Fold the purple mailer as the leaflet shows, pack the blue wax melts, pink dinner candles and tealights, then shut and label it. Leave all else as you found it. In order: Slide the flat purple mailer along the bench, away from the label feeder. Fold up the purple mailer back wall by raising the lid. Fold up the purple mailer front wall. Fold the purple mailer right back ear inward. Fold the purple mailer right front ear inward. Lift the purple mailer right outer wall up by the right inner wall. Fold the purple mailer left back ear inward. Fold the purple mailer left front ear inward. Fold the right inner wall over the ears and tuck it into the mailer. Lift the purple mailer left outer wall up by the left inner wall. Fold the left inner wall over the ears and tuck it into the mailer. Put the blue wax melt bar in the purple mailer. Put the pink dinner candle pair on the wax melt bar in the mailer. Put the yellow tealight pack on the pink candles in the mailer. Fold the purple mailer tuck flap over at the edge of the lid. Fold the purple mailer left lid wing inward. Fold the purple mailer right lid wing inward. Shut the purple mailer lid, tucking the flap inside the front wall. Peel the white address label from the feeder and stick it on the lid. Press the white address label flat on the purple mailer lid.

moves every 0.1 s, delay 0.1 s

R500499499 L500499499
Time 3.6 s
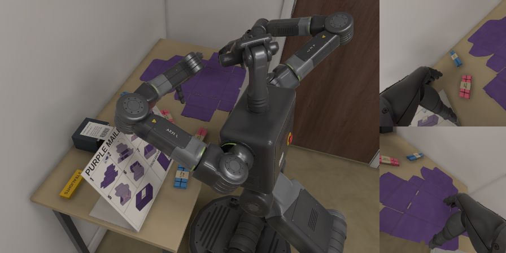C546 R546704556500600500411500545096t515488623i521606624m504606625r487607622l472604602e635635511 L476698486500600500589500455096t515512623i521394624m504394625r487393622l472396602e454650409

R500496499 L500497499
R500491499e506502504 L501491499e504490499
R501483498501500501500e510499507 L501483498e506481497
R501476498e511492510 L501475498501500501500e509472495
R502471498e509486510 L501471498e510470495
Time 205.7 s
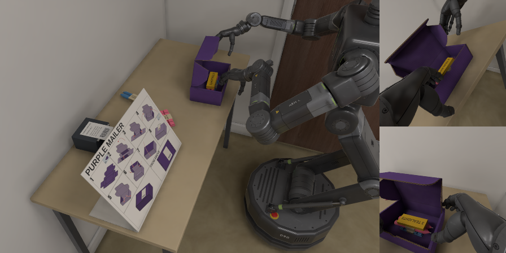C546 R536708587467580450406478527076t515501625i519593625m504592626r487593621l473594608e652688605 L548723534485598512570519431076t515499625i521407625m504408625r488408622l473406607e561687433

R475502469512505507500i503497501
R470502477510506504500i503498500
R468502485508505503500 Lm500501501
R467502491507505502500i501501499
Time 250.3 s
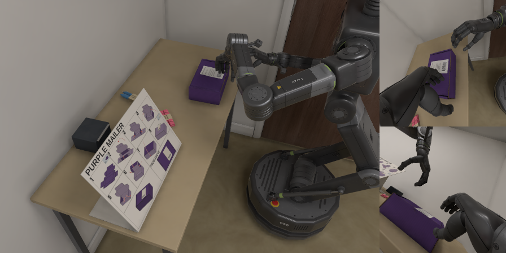C546 R562717574412547489454412494052t515513625i522580625m504580625r488581621l472583609e691715572 L541701529505599487528486405068t515494624i521412626m504412625r488412622l473410608e553660435

hold
hold
hold
hold
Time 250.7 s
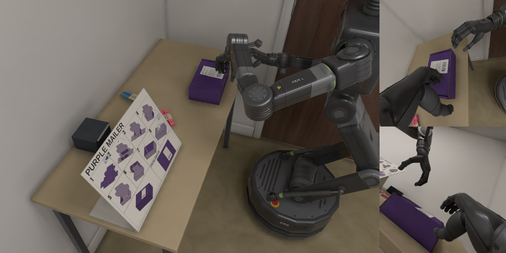C546 R562718574412547489454412494052t515513625i522580625m504580625r488581621l472583609e691715572 L541701529505599487528486405068t515494624i521412626m504412625r488412622l473410608e553660435

hold
hold
hold
hold
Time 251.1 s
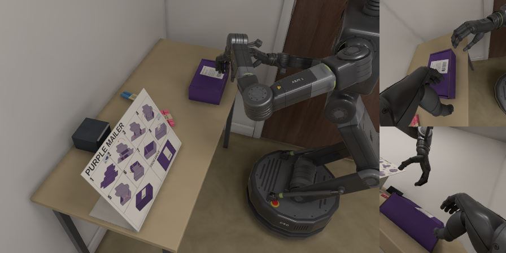C546 R562718574412547489454412494052t515513625i522580625m504580625r488581621l472583609e691715572 L541701529505599487528486405068t515494624i521412626m504412625r488412622l473410608e553660435

hold
hold
hold
hold
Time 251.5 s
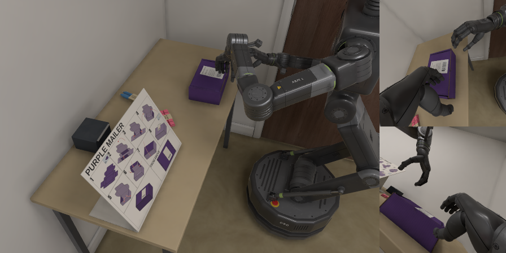C546 R562718574412547489454412494052t515513625i522580625m504580625r488581621l472583609e691715572 L541701529505599487528486405068t515494624i521412626m504412625r488412622l473410608e553660435

done
